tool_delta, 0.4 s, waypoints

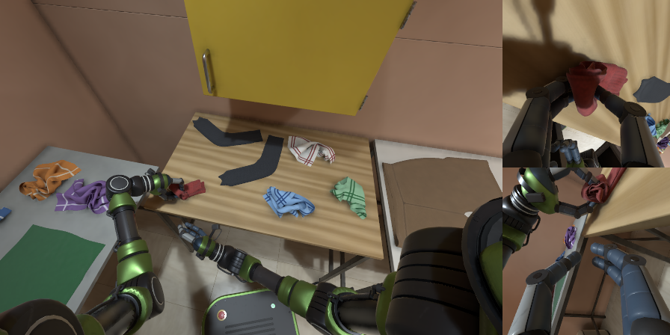R -250 790 284, -79 14 60, 39 87 30, 14, tips 0 -16 146, 12 15 147, -12 16 146. L -299 786 439, 35 91 24, 75 -42 52, 11, tips 0 14 144, 12 -14 146, -12 -14 146. Base. Head -9 54. Camera 1595, 0 81 58, 100 0 0

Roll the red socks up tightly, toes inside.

R500500500500500500501t500500500i500500500m500500500 L500506495529499503489t500497499i500503499m500503499 B500500500 E500500
